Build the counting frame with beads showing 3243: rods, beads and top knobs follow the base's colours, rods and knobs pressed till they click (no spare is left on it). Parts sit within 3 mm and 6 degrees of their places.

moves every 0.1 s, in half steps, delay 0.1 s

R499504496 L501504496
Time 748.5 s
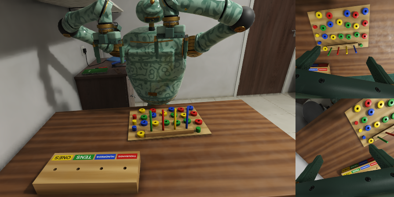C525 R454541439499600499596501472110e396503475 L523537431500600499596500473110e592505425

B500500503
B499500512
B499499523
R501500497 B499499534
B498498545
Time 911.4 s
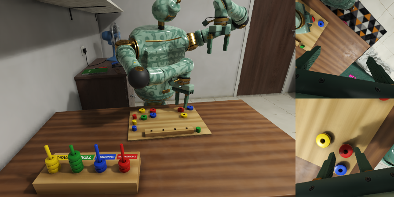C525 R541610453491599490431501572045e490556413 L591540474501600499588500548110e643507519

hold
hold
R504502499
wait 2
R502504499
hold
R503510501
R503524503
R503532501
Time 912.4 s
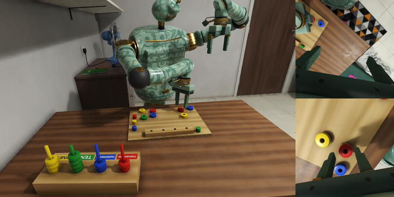C525 R541613454491599489431501572045e490557413 L591540474501600499588500548110e643507519

R503530501
R504522499
R504514499
R502510499500500500460
R502506499500500500460
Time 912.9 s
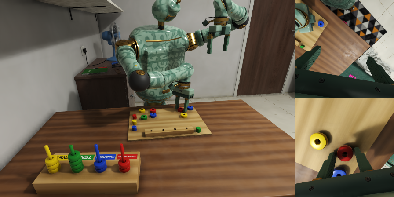C525 R541617454491599489431501572035e490560414 L591540474501600499588500548110e643507519

R501504497500500500464
hold
R497492491
R490474478
R478458457
R462448431
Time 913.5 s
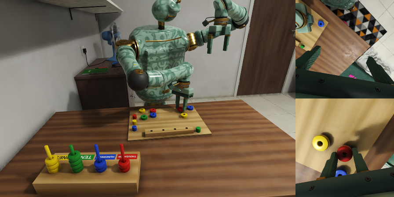C525 R539613451492599489430502572035e485556412 L591540474501600499588500548110e643507519

R451448411
R446452403501500502500
R443454401
R445456399
R443460395
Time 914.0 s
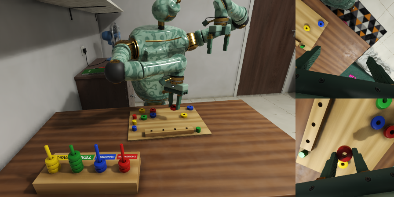C525 R523597424491599490431501572035e460543408 L591540474501600499588500548110e643507519

R443462395
R443462393
R443464393
R441466394
R441466394
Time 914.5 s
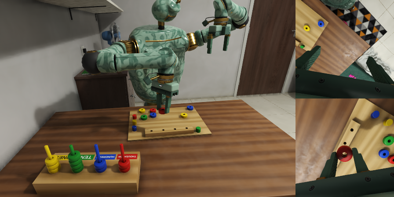C525 R508587399491599490431501572035e443535412 L591540474501600499588500548110e643507519

R442468391
R442470391
R441472389
R441474389497500499500
R444478391
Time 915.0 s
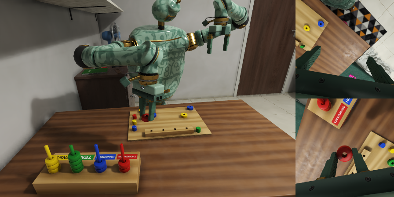C525 R490578371491599491431500572035e439530413 L591540474501600499588500548110e643507519

R448482396
R459490415
R474500439
R487504462
R494504479
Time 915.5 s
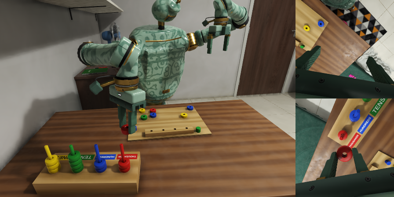C525 R478574351491599490431501572035e445528411 L591540474501600499588500548110e643507519

hold
hold
hold
hold
R504504492
hold
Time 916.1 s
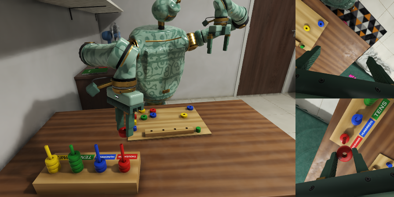C525 R477575350491599490431501572035e446528411 L591540474501600499588500548110e643507519

hold
R502502493
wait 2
R489512481
R479522471
R483526476
R495524487
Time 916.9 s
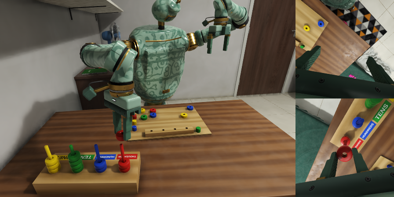C525 R474577347491599490431501572035e447530411 L591540474501600499588500548110e643507519

R502522493
R502522493
R502526493
R502528493
R502534493
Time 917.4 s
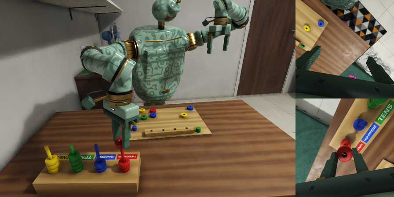C525 R474583347491599490431501572035e446533411 L591540474501600499588500548110e643507519

R502542493
R502548493
R502552493
R502546493
R502534493
